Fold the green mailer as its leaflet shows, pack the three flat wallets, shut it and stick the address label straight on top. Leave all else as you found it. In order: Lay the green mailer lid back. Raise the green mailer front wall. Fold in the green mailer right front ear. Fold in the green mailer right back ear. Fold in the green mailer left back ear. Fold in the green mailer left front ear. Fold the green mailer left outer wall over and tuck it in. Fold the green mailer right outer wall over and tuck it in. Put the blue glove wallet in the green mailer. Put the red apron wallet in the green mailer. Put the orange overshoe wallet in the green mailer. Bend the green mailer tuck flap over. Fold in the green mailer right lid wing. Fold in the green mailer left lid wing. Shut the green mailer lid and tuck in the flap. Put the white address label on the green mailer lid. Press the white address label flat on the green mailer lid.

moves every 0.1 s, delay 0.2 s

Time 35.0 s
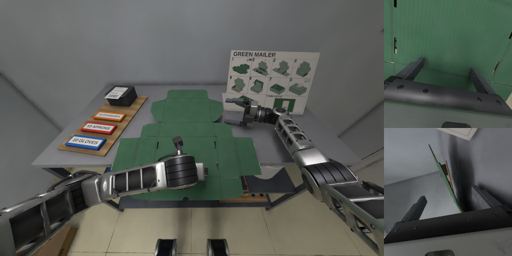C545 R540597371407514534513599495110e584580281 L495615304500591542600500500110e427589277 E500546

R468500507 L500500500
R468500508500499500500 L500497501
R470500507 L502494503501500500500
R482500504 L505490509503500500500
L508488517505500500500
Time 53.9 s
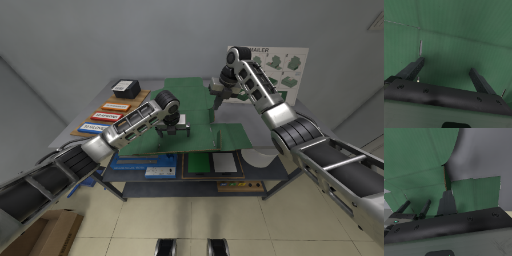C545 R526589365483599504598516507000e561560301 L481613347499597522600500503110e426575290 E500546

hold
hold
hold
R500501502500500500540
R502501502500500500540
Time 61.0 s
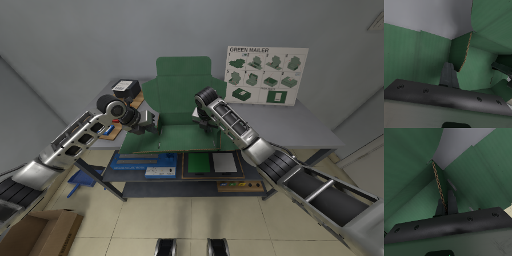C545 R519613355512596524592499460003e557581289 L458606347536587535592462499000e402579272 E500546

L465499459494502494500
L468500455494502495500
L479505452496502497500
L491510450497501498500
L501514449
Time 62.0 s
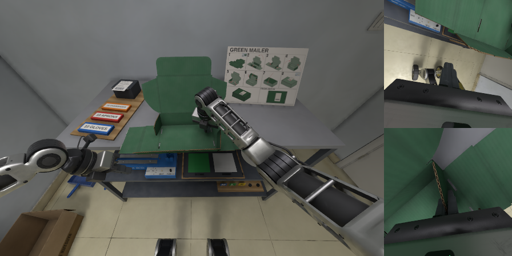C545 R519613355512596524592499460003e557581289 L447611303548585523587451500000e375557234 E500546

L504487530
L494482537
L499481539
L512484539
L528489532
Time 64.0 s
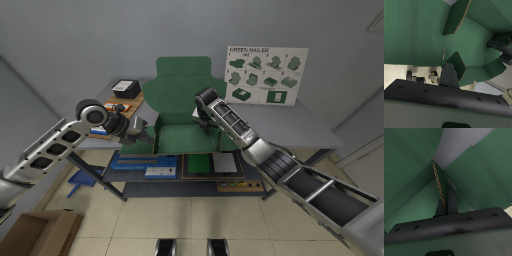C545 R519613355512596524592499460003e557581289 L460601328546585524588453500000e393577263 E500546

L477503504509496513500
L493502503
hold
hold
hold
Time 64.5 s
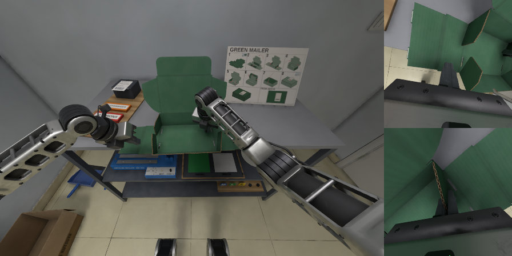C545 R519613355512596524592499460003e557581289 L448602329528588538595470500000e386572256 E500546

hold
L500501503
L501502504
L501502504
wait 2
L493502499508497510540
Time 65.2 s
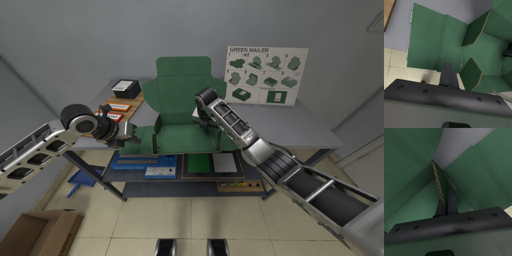C545 R519613355512596524592499460003e557581289 L448602330528588538595470500000e386572257 E500546

L487502496518495519540
L486503493522494520540
L487504492523494517524
L491507490524496511500
L494510488525498505500
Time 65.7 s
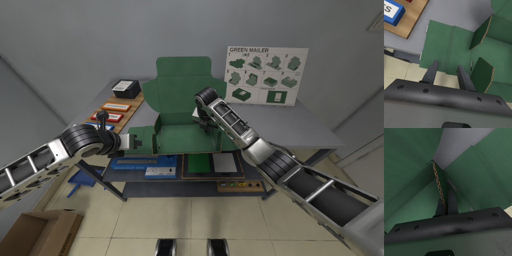C545 R519613355512596524592499460003e557581289 L442603327503579562600493503058e385572252 E500546

L496512487525499503500
L497513488525500502500
L498513490525500502500
L498515495525500502500e514516471
L499518500526500502500e518519483
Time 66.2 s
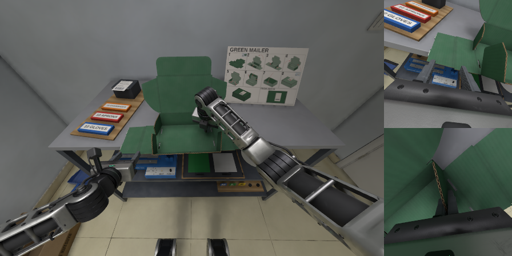C545 R519613355512596524592499460003e557581289 L440609319496542590600499505060e383574231 E500546

L500519506525500502500e521523493
L501517512524500501500e524526503
L501510522517501502500e520521511
L501500531507501505500e511513517
L501489527501500513500
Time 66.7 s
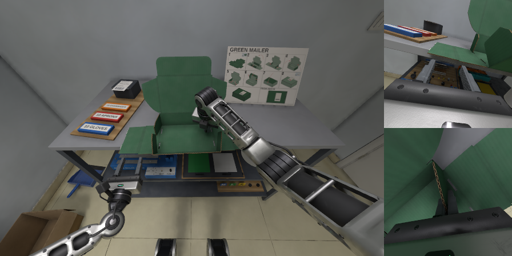C545 R519613355512596524592499460003e557581289 L439618321495498600600500505060e393585223 E500546

L504481514498500523500
L505478504498500529500
L505478501498500531500
L506479502498500531500
L507479502499500532500
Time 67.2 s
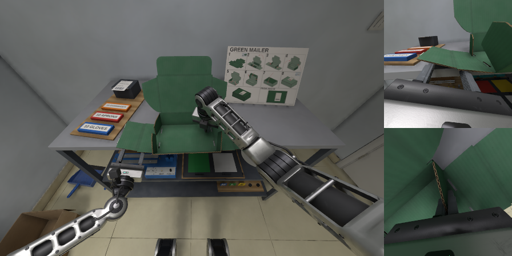C545 R519613355511596524592499460003e557581289 L441610330497495600593536504060e394587229 E500546

L510481502499500532500
L514482503499500532500
L517483503498501531500e500500511
R502516501500500500500 L518485503498500531500e501501512
L518488503499500532500e504503512
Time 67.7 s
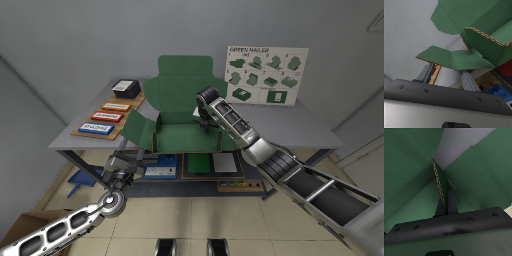C545 R519613355511596524592500460003e557580289 L446599330500497600556582503060e392584230 E500546

L520491502499500532500
R502515501 L521493502498500532500
L521494503498501532500
L519495503498501532500
L517497503498500532500
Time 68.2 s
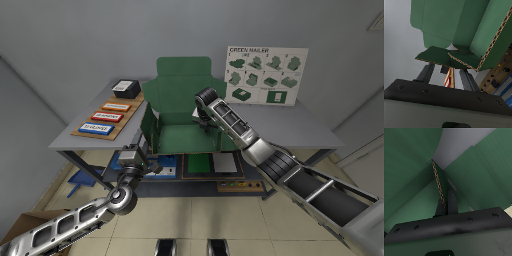C545 R519613355512596524592499460003e557581289 L456593330500500600500600500060e395587237 E500546

L515500504498500531500
L512504505498500529500e507503515
L510505513499500524500
L506505525499501518500
L504504531498501513500
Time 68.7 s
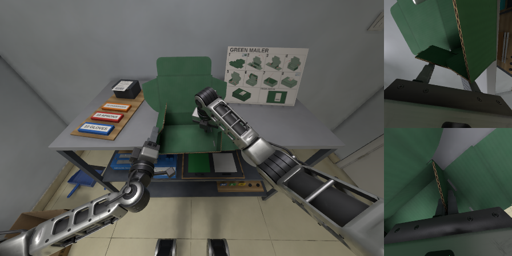C545 R519613355512596524592499460003e557581289 L464592332500502600447584498060e400590244 E500546

L502503531498500512500
L501502523499500509500
L500502512
hold
hold
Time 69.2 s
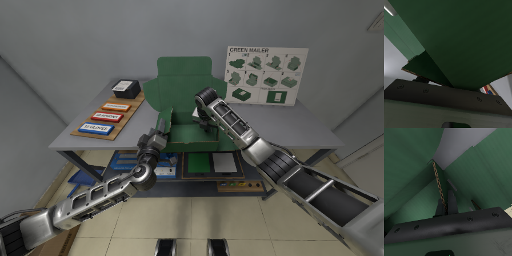C545 R519613355512596525591499459003e557581289 L466592344500503600430571497060e403591253 E500546

L503504504499500511500
L505505505498500522500
L506506505496501525500
L506507505493502523500
L506508505487502521500
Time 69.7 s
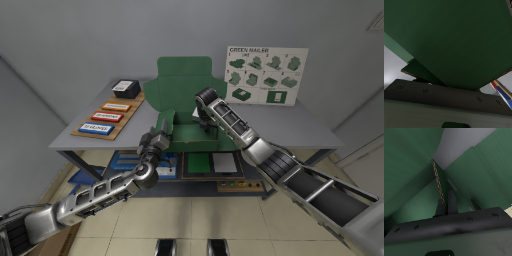C545 R519613355512596525591499459003e557581289 L467593345499505600416555496060e404590256 E500546

L504510505483501519500
L503512504480503517500
L502513503479504516500
L502513503478505513500
L502513502478505510500
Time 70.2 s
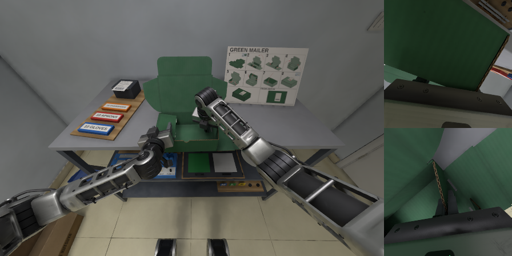C545 R519613355512596525591499459003e557581289 L469597346498531595402519491060e405587264 E500546

L501508502486503506500
L500505501
L500503501499500501500
hold
hold
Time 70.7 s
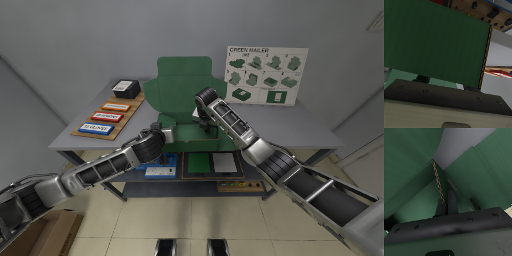C545 R519613355512596525591499459003e557581289 L470600347498553585400505494061e406583271 E500546

L495507504487502502480
L490512507475503503500
L491514512471503502500
L492516516470501501500
L494517519470500500500
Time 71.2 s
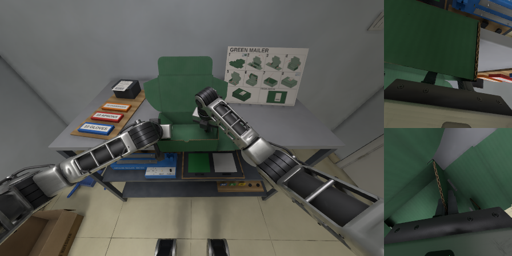C545 R519613355512596525591499459003e557581289 L467603348498571571400501497041e406580275 E500546

L496516519473499499500
L499510513483499499500
hold
L499502502
hold
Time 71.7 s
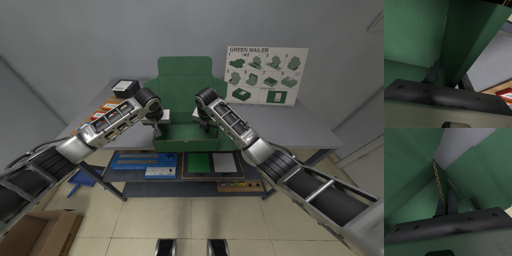C545 R519613355512596525591499459003e557581289 L466610355499594534400500497041e415573288 E500546

L499502501500500501467
L498502501
L495501502
L495502502500500501500
L496502502
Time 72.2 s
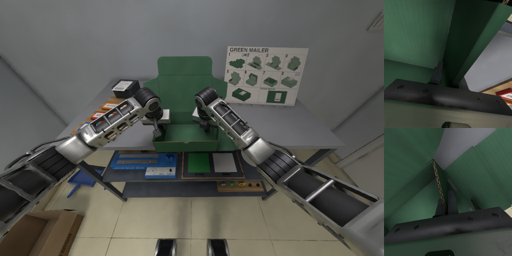C545 R519613355512596525591499459003e557581289 L465610355500594534400501498023e415573288 E500546

L497502502
L497502502
L497501502
L498499502500500501497
L498498502
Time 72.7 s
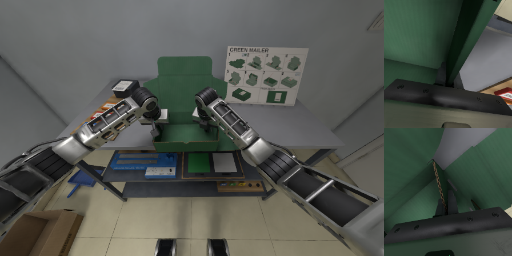C545 R519613355512596525591499459003e557581289 L464609355500594534400501498010e414573287 E500546

L498497502
hold
hold
hold
hold
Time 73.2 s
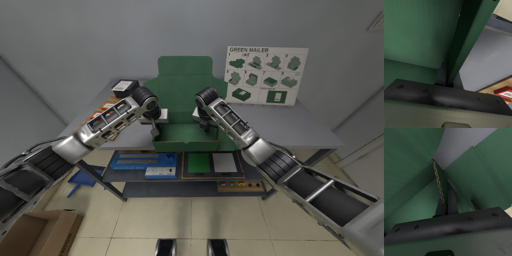C545 R519613355512596525591499459003e557581289 L464609355499594534400500498010e414573287 E500546

hold
L498504502
L498509502
L498513501
L498518501
L498521501
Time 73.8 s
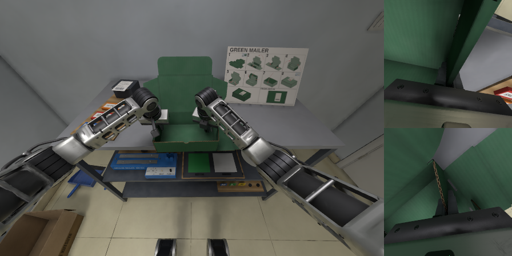C545 R519613355512596525591499459003e557581289 L464610355499594535400500498010e414573287 E500546

L498521501
L498520500
L498518501
hold
hold
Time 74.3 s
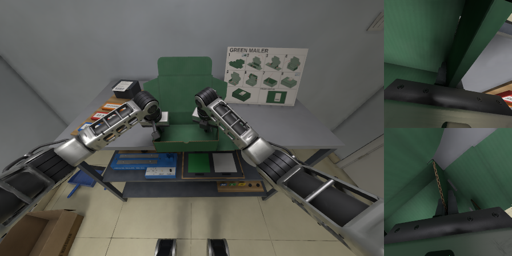C545 R519613356512596525591499459003e557581290 L464613355500594534400500498010e414574287 E500546

R501511500498499502540 L499512502501500501495
R500506500498499502540 L499508502
R499502501499499502540 L500505502
R496495501500497501519 L501502502
R503478497501487501500e516495503 L501502502501500499500
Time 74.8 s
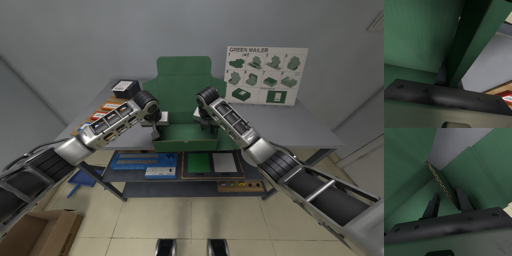C545 R519613355511597524591499459050e557580289 L463612355498594533400499497009e414573287 E500546

R512460493503477500500 L501502501
R516455490504472500500
R517459490504474500500 L501502499
R520475490505484499500 L502502493501501500500
R523491489506494499500 L502503488501503500500
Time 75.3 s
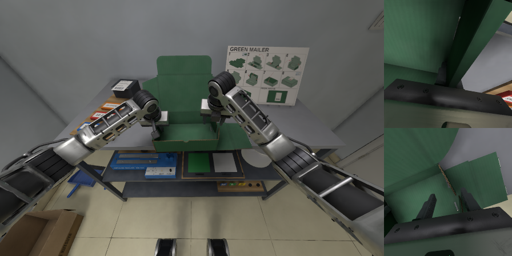C545 R524596351501595530600501493060e567578290 L463612355499594533400500497009e414573286 E500546

R525499489507499500500 L502506491
R526501489507500500500 L501509496
R525503487508500500500 L501510498
R523506484509500500500
R521514473511501500500
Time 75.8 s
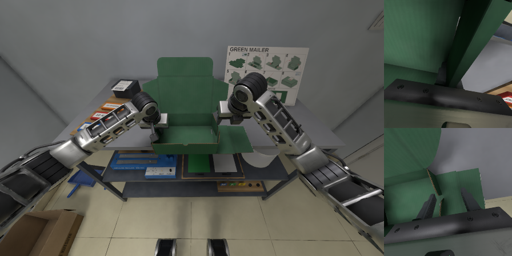C545 R537592345499590543600500503060e582580283 L463612352500594533400500499009e412574285 E500546

R519521463514502501500
R516524460517502501500
R512523464520502500500
R508520471524501500500
R506516478526500500500e519492440
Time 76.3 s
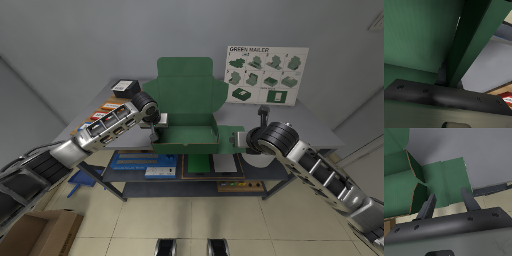C545 R548601328500576566600500500060e600586256 L463612352500594533400500499009e412574285 E500546

R504514484526500500500e510493448
R503513488526500500500e499498454
R502514491525500500500e490503459
R501517496525500499500e484508470
R500519500525500499500e485511489
